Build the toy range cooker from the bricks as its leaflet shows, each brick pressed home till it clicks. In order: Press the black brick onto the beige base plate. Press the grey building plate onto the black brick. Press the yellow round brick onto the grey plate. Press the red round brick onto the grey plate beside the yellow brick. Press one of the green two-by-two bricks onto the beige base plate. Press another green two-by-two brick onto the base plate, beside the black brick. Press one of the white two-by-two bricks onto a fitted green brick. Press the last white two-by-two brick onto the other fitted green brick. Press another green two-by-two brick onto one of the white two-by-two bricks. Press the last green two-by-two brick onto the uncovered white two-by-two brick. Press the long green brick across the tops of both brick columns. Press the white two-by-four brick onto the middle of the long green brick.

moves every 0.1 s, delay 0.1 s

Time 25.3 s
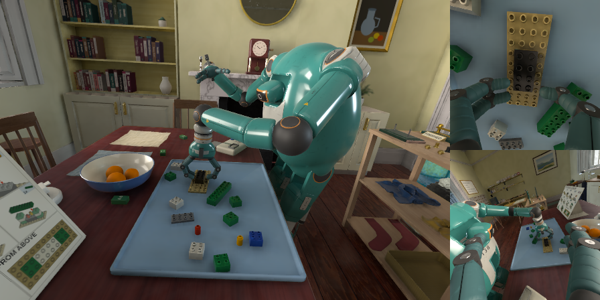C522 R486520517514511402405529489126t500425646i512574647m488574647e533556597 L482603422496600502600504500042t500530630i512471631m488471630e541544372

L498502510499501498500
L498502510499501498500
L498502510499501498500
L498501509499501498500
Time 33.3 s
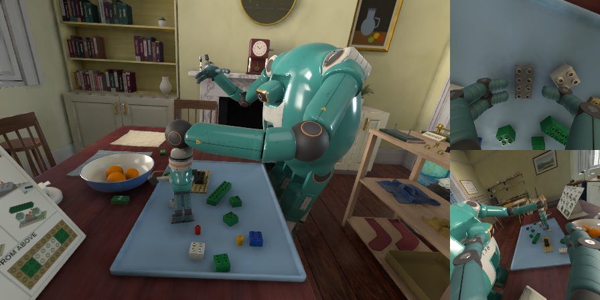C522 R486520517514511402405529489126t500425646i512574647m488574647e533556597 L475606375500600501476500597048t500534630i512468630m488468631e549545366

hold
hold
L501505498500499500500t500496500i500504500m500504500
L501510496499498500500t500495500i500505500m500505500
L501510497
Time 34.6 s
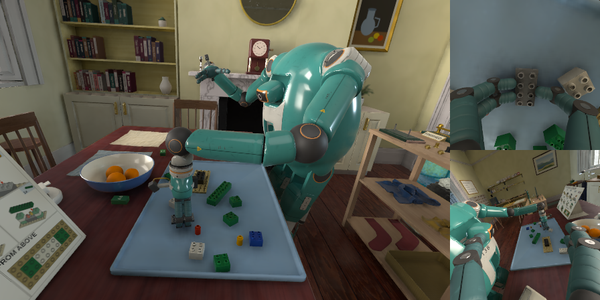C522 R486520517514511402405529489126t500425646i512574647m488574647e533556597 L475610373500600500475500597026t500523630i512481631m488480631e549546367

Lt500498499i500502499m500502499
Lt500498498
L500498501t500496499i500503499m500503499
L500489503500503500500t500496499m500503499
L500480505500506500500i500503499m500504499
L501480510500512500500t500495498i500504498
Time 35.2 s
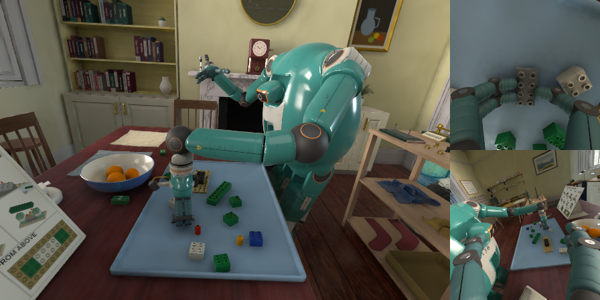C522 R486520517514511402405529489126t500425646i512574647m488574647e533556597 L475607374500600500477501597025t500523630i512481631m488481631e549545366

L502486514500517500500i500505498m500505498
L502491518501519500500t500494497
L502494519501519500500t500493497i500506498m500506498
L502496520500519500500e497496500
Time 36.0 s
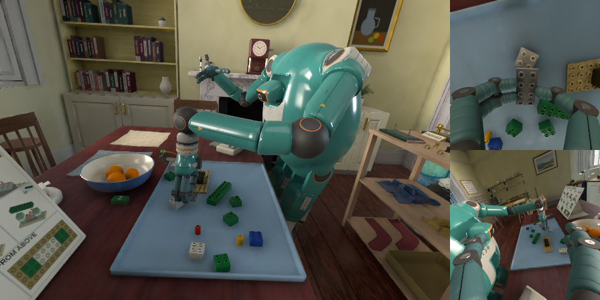C522 R486520517514511402405529489126t500425646i512574647m488574647e533556597 L477600389500600500530500595025t500523630i512481631m488481631e547543366

L502498521501519500500
L502499520501519500500t500489494i500509496m500509496
L502499520500519500500
L502498519500519500500
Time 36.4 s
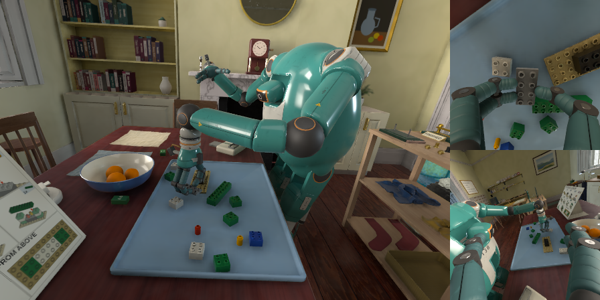C522 R486520517514511402405529489126t500425646i512574647m488574647e533556597 L477599397500600500553500585025t500523630i512481631m488481631e546543367

L502498520500519500500t500487493i500510495m500510495
L502499520500519500500
L502499520500519500500t500486493i500511495m500511495
L502499519500519500500
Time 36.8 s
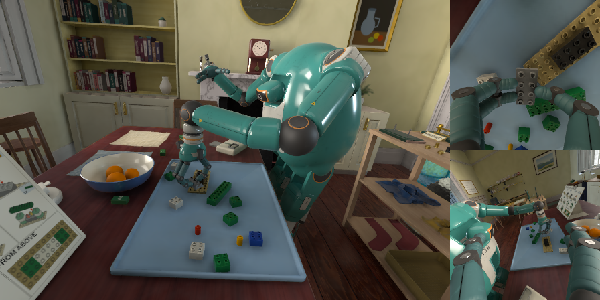C522 R486520517514511402405529489126t500425646i512574647m488574647e533556597 L478599406500600500577500564025t500523630i512481631m488481631e543543370

L502498520501519500500t500485492i500512494m500512494
L503499520501519499500
L503499520500518499500
L502499520500519500500t500484491i500513494m500513494
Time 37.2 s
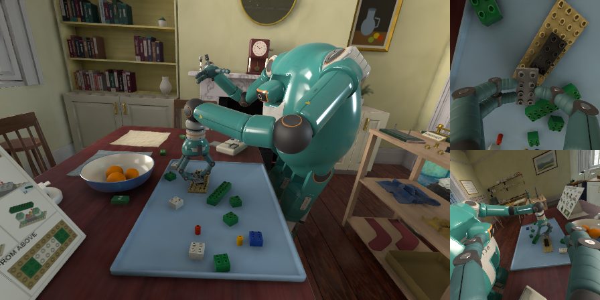C522 R486520517514511402405529489126t500425646i512574647m488574647e533556597 L479598414500600500590499543024t500523631i512481631m488481631e540543372

L502499520500519500500
L502500520500519500500t500483490i500514493m500514493
L502501519500518500500
L501504516500515500500t500482489i500515492
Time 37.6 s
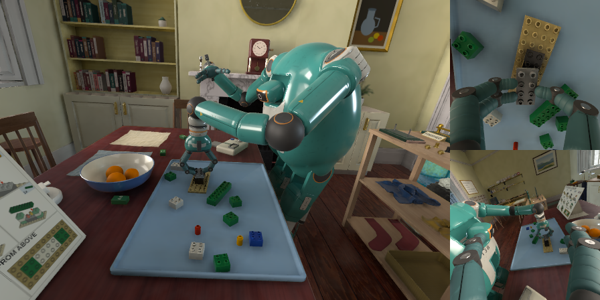C522 R486520517514511402405529489126t500425646i512574647m488574647e533556597 L480598424501600500599499512024t500523631i512481631m488481631e536542376

L501508511500511500500e496499504
L501507505t500481488m500515492
L500504501501502500500
L500503500
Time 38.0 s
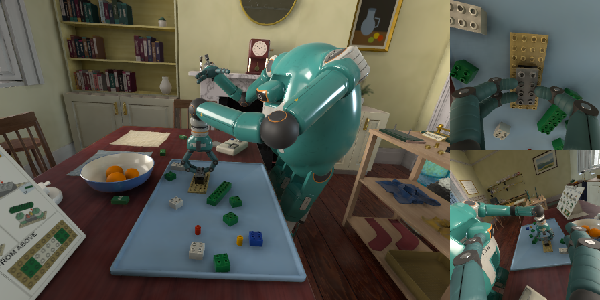C522 R486520517514511402405529489126t500425646i512574647m488574647e533556597 L481600428501600500600499499024t500523631i512481631m488481631e535542377

hold
hold
hold
L500502500499500498500
L500503500499501497500
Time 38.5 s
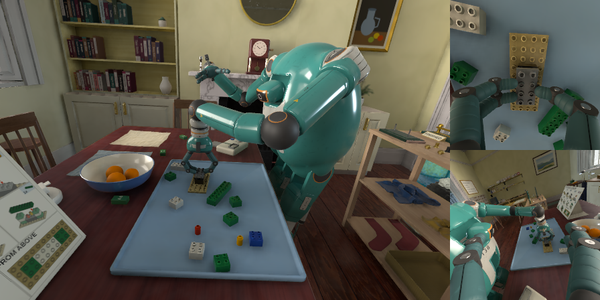C522 R486520517514511402405529489126t500425646i512574647m488574647e533556597 L481601428501600500600499498024t500523631i512481631m488481631e535542378

L500503501
L500502500
L500502500
L500503499
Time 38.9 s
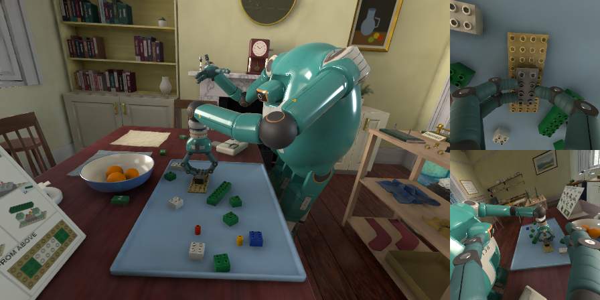C522 R486520517514511402405529489126t500425646i512574647m488574647e533556597 L481602428503600500600497497024t500523631i512481631m488481631e534543378

L500506500
L501511500
L501515500
L501518500
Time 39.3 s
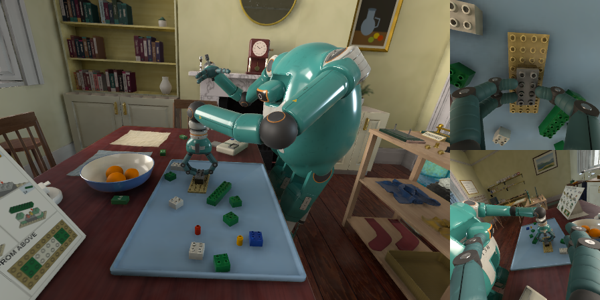C522 R486520517514511402405529489126t500425646i512574647m488574647e534556597 L480603428503600500600497497025t500524630i512482630m488482630e535543379

L501516500
L502514499
L502505499
L502497499
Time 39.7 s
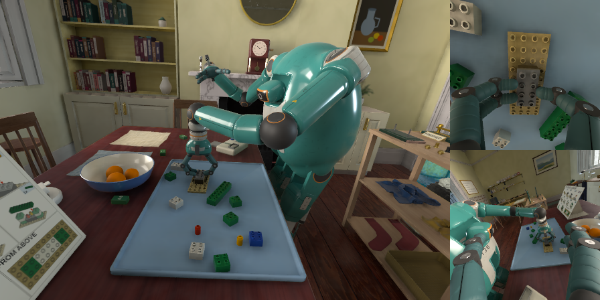C522 R486520517514511402405529489126t500425646i512574647m488574647e534556597 L480604428503600500600497497025t500524629i512482629m488482629e535543379

L501496499
hold
L500498500
Li500516492m500516492
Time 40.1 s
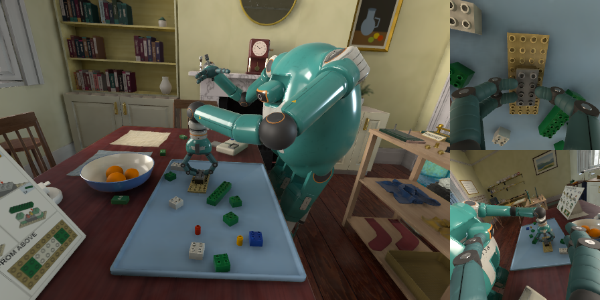C522 R486519517514511402405529489126t500425646i512574647m488574647e533556597 L481603428503600500600497498024t500523630i512482630m488482630e535543379

hold
hold
hold
hold
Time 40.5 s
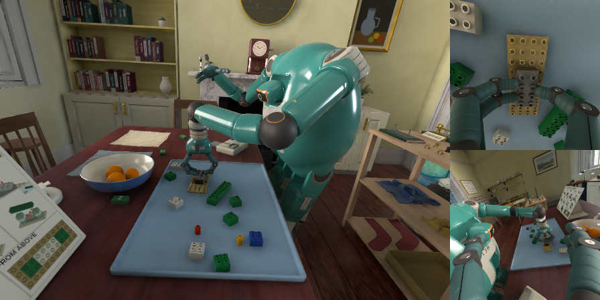C522 R486520517514511402405529489126t500425646i512574647m488574647e533556597 L481603428503600500600497497024t500524631i512482630m488482630e535543379

hold
hold
hold
hold
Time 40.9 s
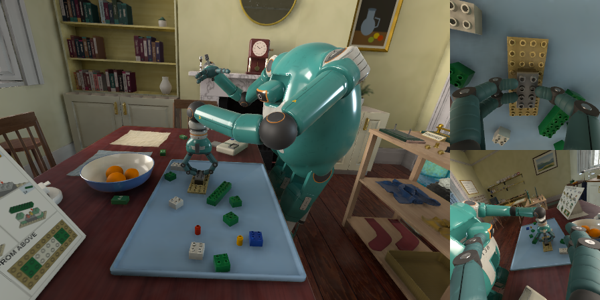C522 R486520517514511402405529489126t500425646i512574647m488574647e533556597 L481603428503600500600497497024t500524631i512482630m488482630e535543379

hold
hold
hold
hold
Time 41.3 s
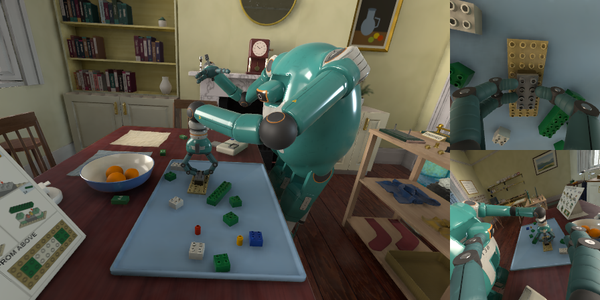C522 R486520517514511402405529489126t500425646i512574647m488574647e533556597 L481603428503600500600497497024t500524631i512482630m488482630e535543379

hold
hold
hold
hold
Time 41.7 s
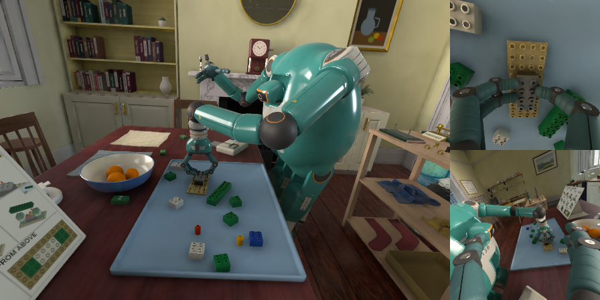C522 R486520517514511402405529489126t500425646i512574647m488574647e533556597 L481603428503600500600497497024t500524631i512482630m488482630e535543379

hold
hold
Lt500479487i500515493m500515493
hold
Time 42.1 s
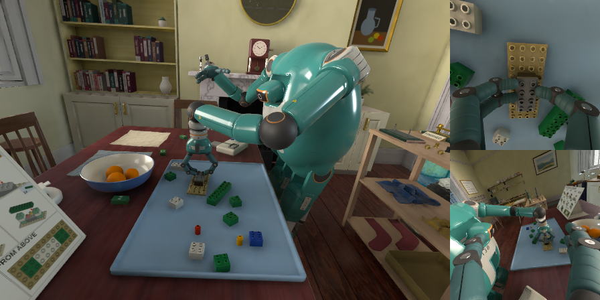C522 R486520517514511402405529489126t500425646i512574647m488574647e533556597 L481603428503600500600497497024t500524631i512482630m488482630e535543379

hold
hold
hold
hold
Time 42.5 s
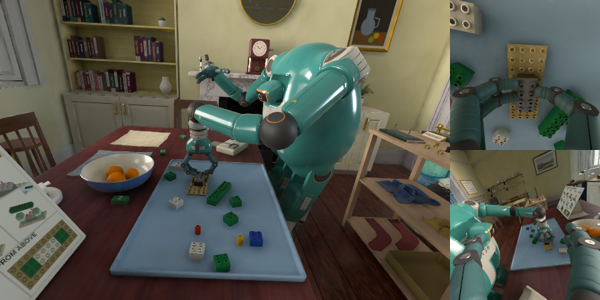C522 R486520517514511402405529489126t500425646i512574647m488574647e533556597 L481603428503600500600497497024t500523631i512482631m488482631e535543379

hold
hold
hold
hold
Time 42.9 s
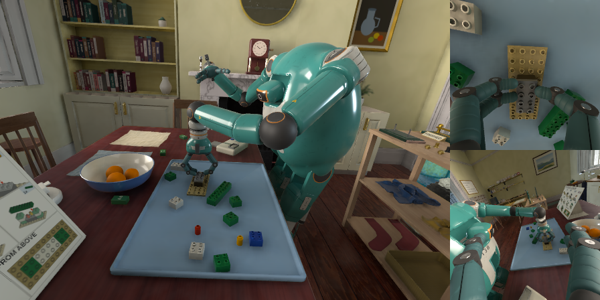C522 R486520517514511402405529489126t500425646i512574647m488574647e533556597 L481603428503600500600497497024t500523631i512482631m488482631e535543379

hold
hold
hold
hold
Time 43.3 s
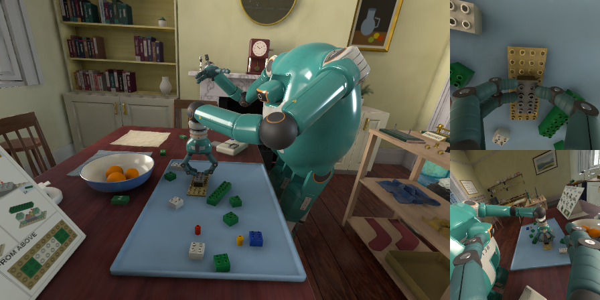C522 R486520517514511402405529489126t500425646i512574647m488574647e533556597 L481603428503600500600497497024t500523631i512482631m488482631e535543379

hold
hold
hold
hold
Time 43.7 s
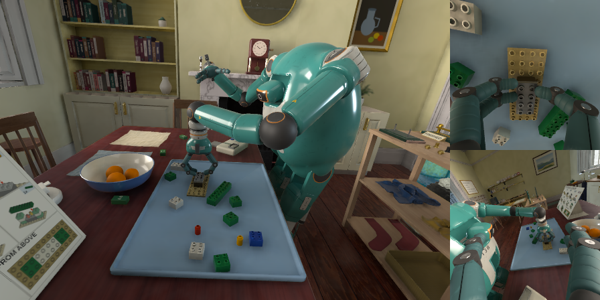C522 R486520517514511402405529489126t500425646i512574647m488574647e533556597 L481603428503600500600497497024t500523631i512482631m488482631e535543379

hold
L500501500t500482488i500514492m500515492
L500502500t500491495i500507497m500507497
Lt500501500i500499500m500500501
Lt500502500i500498500m500498500
L500499500t500503500i500496500m500496500
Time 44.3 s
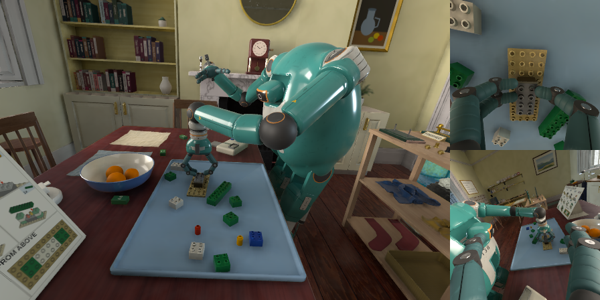C522 R486520517514511402405529489126t500425646i512574647m488574647e533556597 L481603428503600500600497497025t500524631i512481631m488482631e535543379

L501495499t500505500i500495500m500495500
L503485493501503500500t500503500i500495500m500495500
L507478484501507500500t500501499
L513483470501512501500t500498499
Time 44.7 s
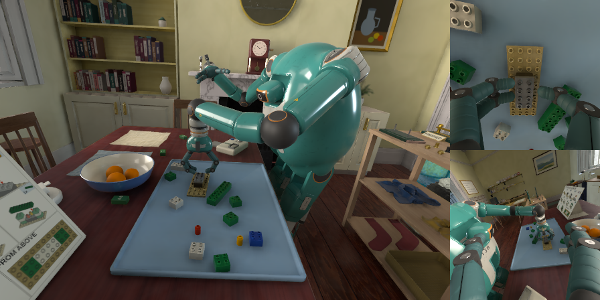C522 R486520517514511402405529489126t500425646i512574647m488574647e533556597 L482597424503600500600497493034t500527630i512476631m488476631e536540375

L519493458502517501500i500500499m500500499
L522500452502519501500
L522502452502519501500
L522503452502519502500
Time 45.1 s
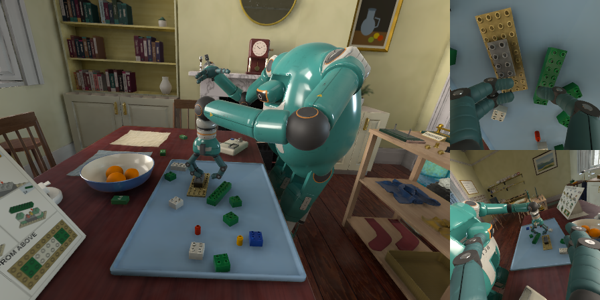C522 R486520517514511402405529489126t500425646i512574647m488574647e533556597 L491596405501600502594499467032t500525630i512476630m488476630e550535360

L522503452502519502500
L522503452502519502500
L522503452502519502500
L522503452501520502500
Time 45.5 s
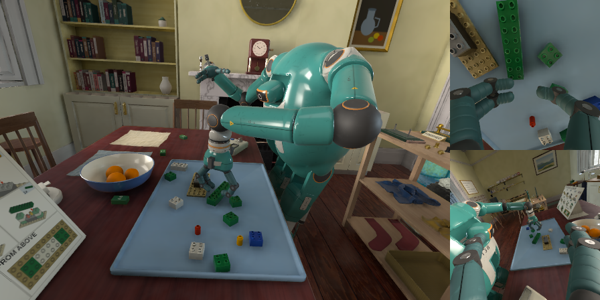C522 R486520517514511402405529489126t500425646i512574647m488574647e533556597 L500597385499600505581504442032t500525630i512476630m488476630e567528349

L521504453501520503500
L521504453501519503500
L521503454501518503500
L518504460501516503500
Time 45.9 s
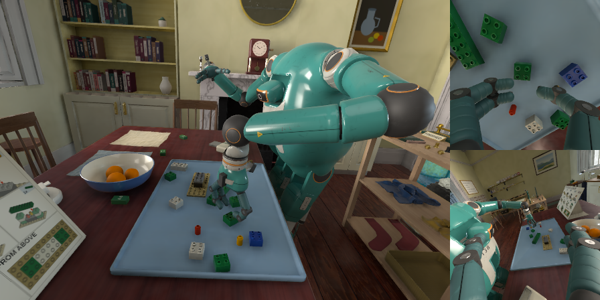C522 R486520517514511402405529489126t500425646i512574647m488574647e533556597 L509599365496600508561508421032t500525630i512476630m488476630e581519344

L515506467501514502500
L511508478501510501500
L506509487500506501500
L502508495
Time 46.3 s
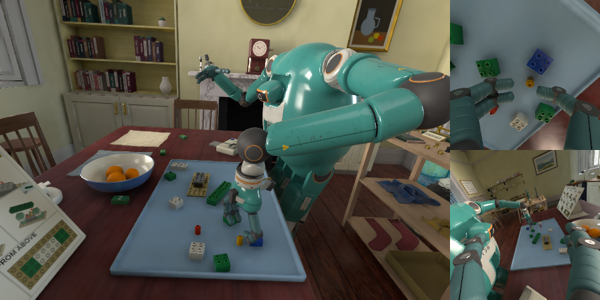C522 R486520517514511402405529489126t500425646i512574647m488574647e533556597 L514602354495599510548511413032t500525630i512476630m488476630e587517343

L501505499
L500503500e498498500
hold
hold
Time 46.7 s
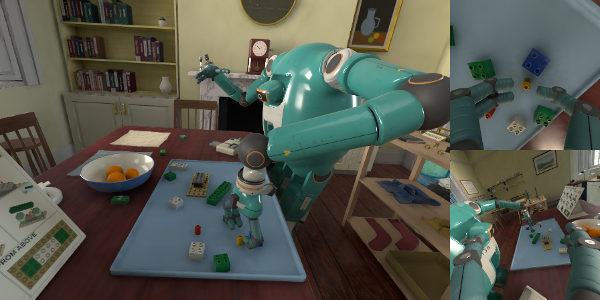C522 R486520517514511402405529489126t500425646i512574647m488574647e533556597 L514603354495599509548511413032t500525630i512476630m488476630e586517343

hold
L500506499t500495500i500505500m500505500
L500512498
L501513498
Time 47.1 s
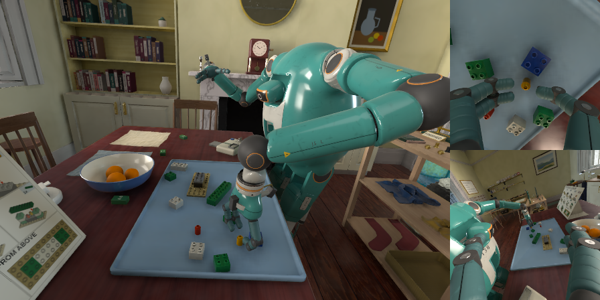C522 R486520517514511402405529489126t500425646i512574647m488574647e533556597 L514606353495599509548511413026t500522630i512479630m488479630e586518344

L500510499t500497500i500505500m500505500
L500506500t500498500i500505500m500505500
Lt500497499m500505500
Lt500497499i500505500m500505500
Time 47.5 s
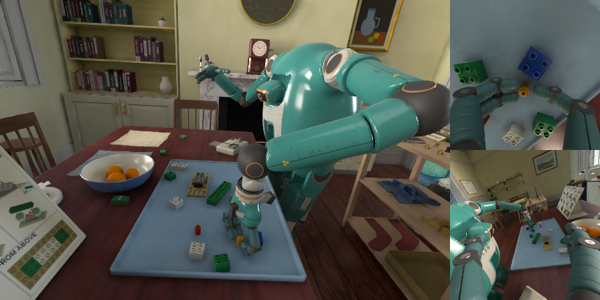C522 R486520517514511402405529489126t500425646i512574647m488574647e533556597 L514609353495599509548511413019t500520630i512484630m488484630e585520344

Lt500496500i500505500m500505500
Lt500496500m500505500
Lt500496500i500505500m500505500
Lt500496500i500505500m500505500
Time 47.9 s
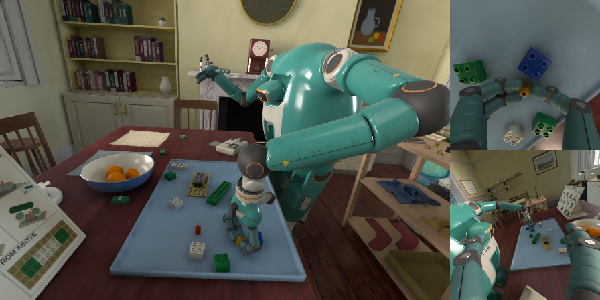C522 R486520517514511402405529489126t500425646i512574647m488574647e533556597 L514608353495599509548511413009t500516629i512489630m488489630e585520344

Lt500501500i500505500m500501500
L500501500t500499499i500500499m500501499
L500499501t500497497i500501498m500502498
L498488505500500499500t500495497i500501498
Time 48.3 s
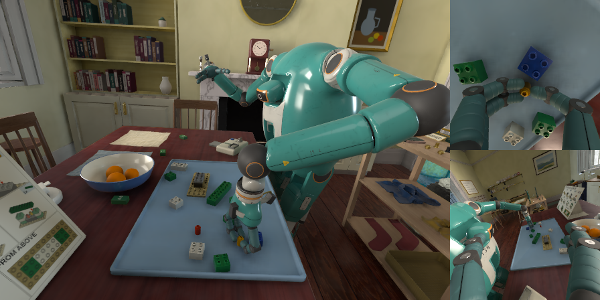C522 R486520517514511402405529489126t500425646i512574647m488574647e533556597 L515608353495599509548510413007t500515629i512490630m488491630e585520344

L494476511501500499500t500497498
L486476524501500498500t500496499i500503499m500503499
L480483538502500496500
L476490546502500496500
